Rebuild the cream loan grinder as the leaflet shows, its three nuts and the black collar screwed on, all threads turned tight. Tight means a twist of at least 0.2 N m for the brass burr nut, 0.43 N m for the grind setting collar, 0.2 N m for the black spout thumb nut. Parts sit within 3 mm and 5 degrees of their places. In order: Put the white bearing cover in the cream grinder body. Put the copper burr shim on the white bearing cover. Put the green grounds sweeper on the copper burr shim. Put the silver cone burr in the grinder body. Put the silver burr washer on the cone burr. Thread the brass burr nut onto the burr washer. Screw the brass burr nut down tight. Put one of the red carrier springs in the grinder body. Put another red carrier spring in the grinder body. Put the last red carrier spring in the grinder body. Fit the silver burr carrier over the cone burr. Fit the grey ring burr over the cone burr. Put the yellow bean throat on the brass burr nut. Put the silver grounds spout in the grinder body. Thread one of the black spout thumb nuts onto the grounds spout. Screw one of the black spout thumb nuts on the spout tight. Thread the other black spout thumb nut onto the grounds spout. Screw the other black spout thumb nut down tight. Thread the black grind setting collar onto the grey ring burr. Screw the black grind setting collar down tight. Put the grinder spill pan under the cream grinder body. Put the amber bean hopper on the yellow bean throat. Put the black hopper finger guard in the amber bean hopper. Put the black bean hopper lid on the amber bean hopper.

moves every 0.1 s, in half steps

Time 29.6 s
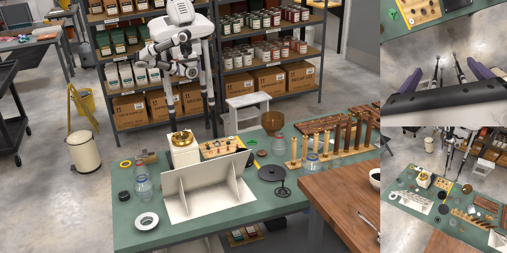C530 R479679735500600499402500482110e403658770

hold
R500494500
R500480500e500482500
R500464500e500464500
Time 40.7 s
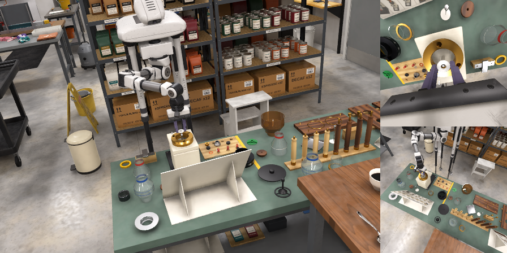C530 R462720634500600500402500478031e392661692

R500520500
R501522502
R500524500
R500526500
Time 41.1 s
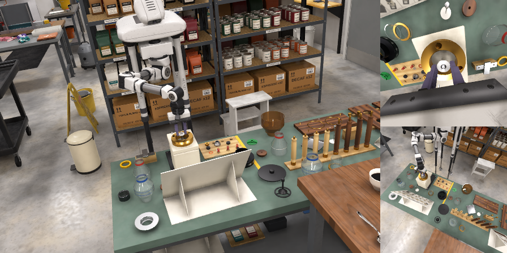C530 R462724634499600500402499478031e392663692

R500528500
R500538500
R499538498
R499530498499500498500
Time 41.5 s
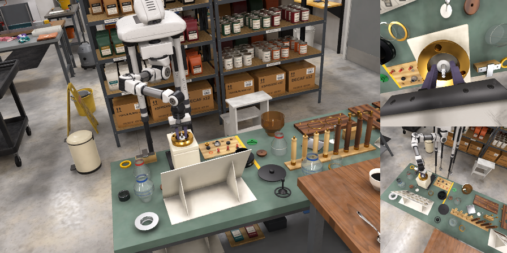C530 R462731635499600500403500478031e392667691

R499526498
R499518498
hold
R499504498
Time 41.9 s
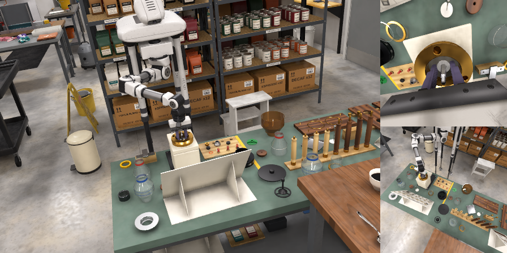C530 R462734635500600500403500478031e391668691

hold
hold
R499504498500500500510
R499504498500500500506
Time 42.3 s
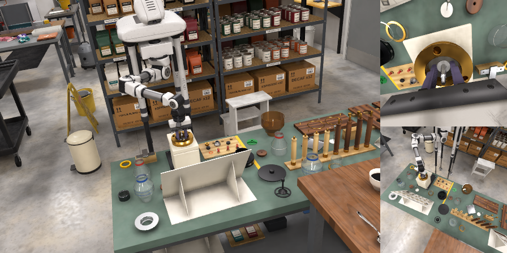C530 R462734635500600500403500478031e391669691

hold
hold
hold
R499502498
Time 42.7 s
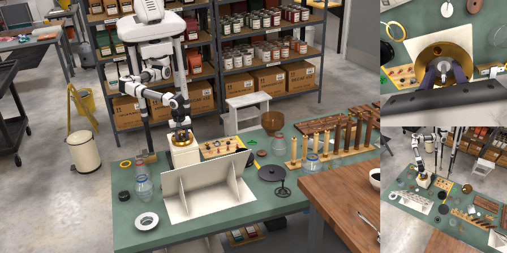C530 R462735635500600500403500478037e391669691

hold
hold
R500494500
R500478500
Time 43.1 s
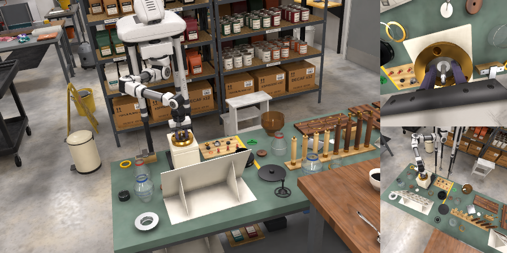C530 R462734634500600500402500478037e391668691

R500452500
R499424498
R502408499
R503402503
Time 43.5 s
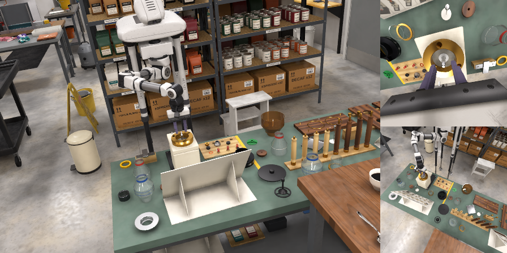C530 R462718635501600500403500478037e392662692

R514418512501498502500
R530450524501496502500
R547492538500494500500
R557530549500492500500
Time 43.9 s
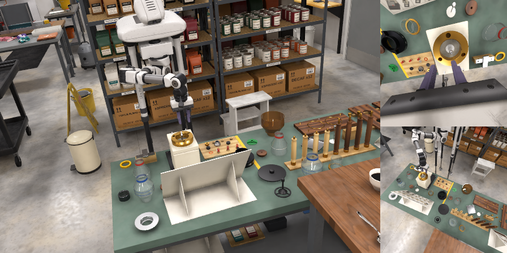C530 R470710641500600500403500475037e395656692

R563556554500492500500
R565568553500492500500
R560574551502492499500
R552580547502492499500
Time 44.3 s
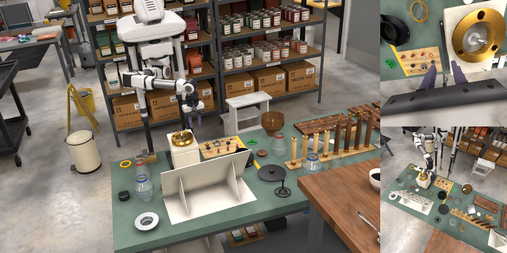C530 R483725652500600500405500469037e399661689

R546586540500492500500
R540590536500494500500
R537594533499496498500
R535596531499496498500
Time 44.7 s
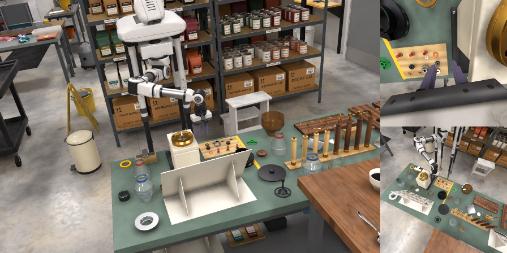C530 R491744659500600500406500465037e405670685

R534596529500494500500
R534594527500494500500
R526588523
R517580516
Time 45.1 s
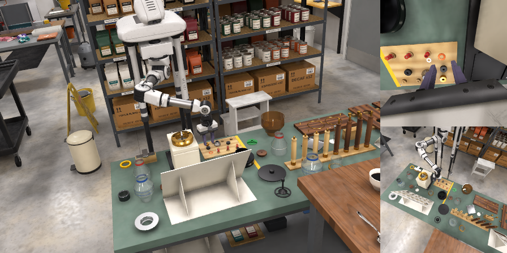C530 R497764664500600500407500462037e411680683

R509564508
R503544503
R501524502500498500500
hold
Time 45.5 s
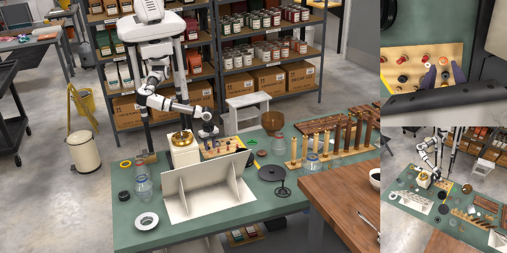C530 R498772665500600500408500462037e414686682

hold
hold
R499506498
R499514498
R502524499
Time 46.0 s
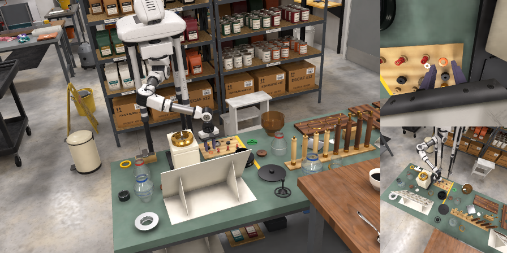C530 R498773665500600500408500461037e414686682

R502528499
R502524499
R500514500
R500506500
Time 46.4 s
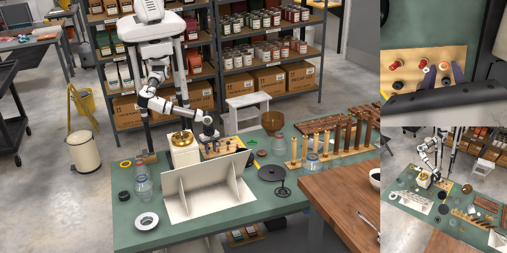C530 R498778665500600500408500461037e415689682

hold
hold
R499502498500500500463
hold
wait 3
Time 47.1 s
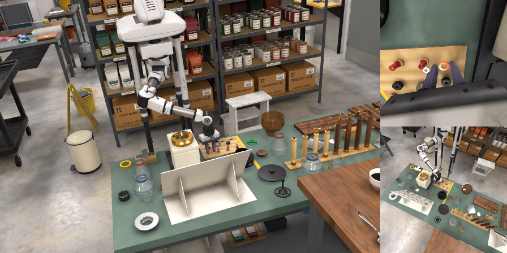C530 R498778664500600500408500461024e415689682

R498502501
hold
hold
hold
hold
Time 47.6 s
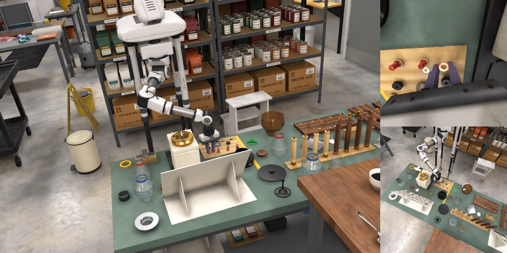C530 R498778664500600500408500461023e415689682

R500494500
R498480499
R494452494
R491428490
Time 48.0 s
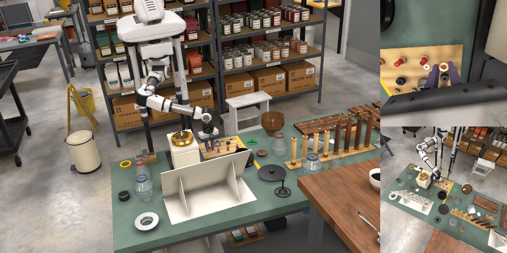C530 R497771664500600500408500461023e414686682

R483410484
R475400479
R471396473
R468396472
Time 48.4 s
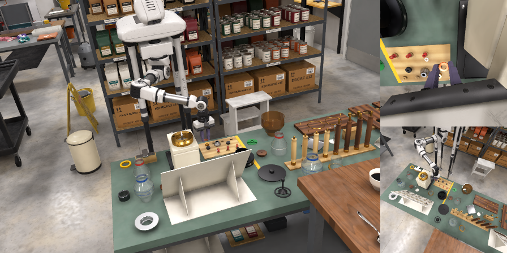C530 R492750659500600500408500461023e408675684

R465398469
R462400466
R457404463
R452410460
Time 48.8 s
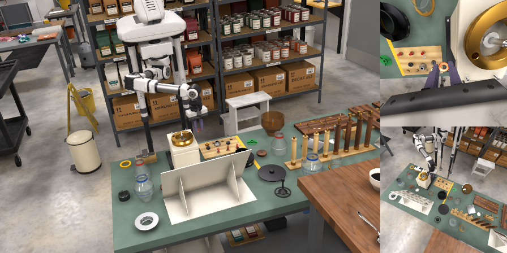C530 R484729652500600500408500461023e401664687

R444420452
R435432447
R431446440
R431460440
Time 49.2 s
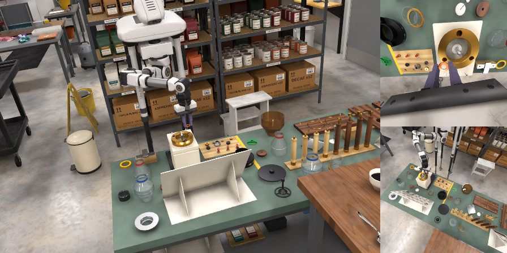C530 R470715641500600500408500461023e395659691

R443486451500502500500
R458510465
R478524482
R491522492
